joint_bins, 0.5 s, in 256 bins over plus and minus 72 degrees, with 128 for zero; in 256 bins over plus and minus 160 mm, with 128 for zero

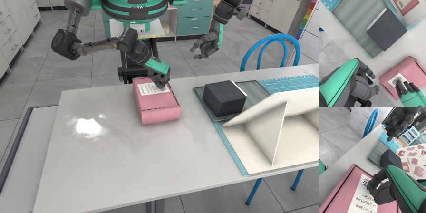R joints 57 23 -49 97 72 -79 -36, 477 29 826, 1 2 -100, 0 100 2, 0, tips 15 45 119, 23 46 123, 7 48 123, -10 42 57, -22 41 52. L joints 82 73 -66 118 104 -84 134, 440 180 931, 0 -85 -53, 1 -53 85, 10, tips 15 -29 125, 15 -65 126, 7 -43 74, -10 -40 66, -21 -39 59. Torso joints 189. Base. Camera 1125 -108 1284, -74 16 -65, 20 98 2

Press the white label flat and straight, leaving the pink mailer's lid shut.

128 128 128 128 128 128 128 0 125 104 139 132 139 133 128 140 136 128 128 128 128 128 128 128 128 128 128 128 128 128 26 128 128 128 128 128 128 128 128 128 128 128 128 128 128 128 128 128 128 128
